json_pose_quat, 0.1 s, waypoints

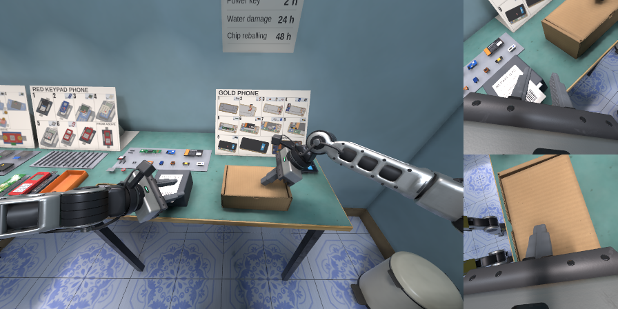R 496 -87 86, 5 59 -81, 100 -9 0, 0. L 422 183 121, 69 -42 -59, -70 -59 -41, 34. Base. Head 3 39. Camera 125 5 495, 78 4 -63, 5 -100 0
{"right": {"position": [0.496, -0.087, 0.086], "rotation": [0.210, -0.701, -0.642, -0.230], "gripper": 0.000}, "left": {"position": [0.422, 0.183, 0.121], "rotation": [0.004, 0.766, -0.455, 0.455], "gripper": 0.034}, "base": [0.000, 0.000, 0.000], "head": [0.052, 0.680]}

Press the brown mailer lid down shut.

{"right": {"position": [0.497, -0.087, 0.084], "rotation": [0.209, -0.702, -0.642, -0.229]}, "left": {"position": [0.420, 0.193, 0.121], "rotation": [-0.006, 0.734, -0.482, 0.479]}, "head": [0.055, 0.681]}
